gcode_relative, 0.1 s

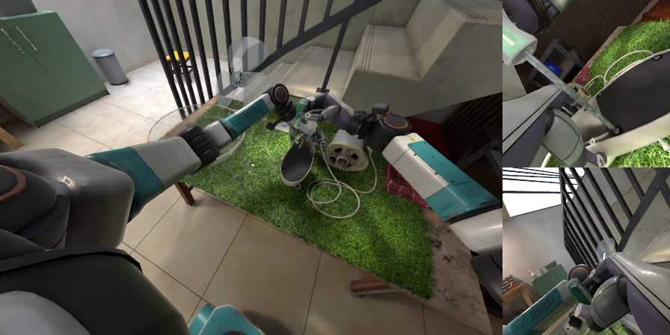R 622 160 274, -48 85 -22, 81 53 25, 15, tips 15 30 122, 21 61 123, 4 61 123, -13 59 119, -27 59 108. L 697 131 93, 20 -15 -97, -13 97 -18, 71, tips 15 -6 122, 21 -96 121, 4 -88 123, -12 -86 119, -28 -88 105. Camera 175 42 544, 53 35 -77, 55 -84 0

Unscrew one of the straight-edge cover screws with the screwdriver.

T1 G91 G1 X0.0 Y-0.1 Z0.0 A0.8 B0.1 C-3.9 S0.8
T2 G91 G1 X0.0 Y-0.1 Z0.0 A0.0 B0.0 C0.0 S56.3
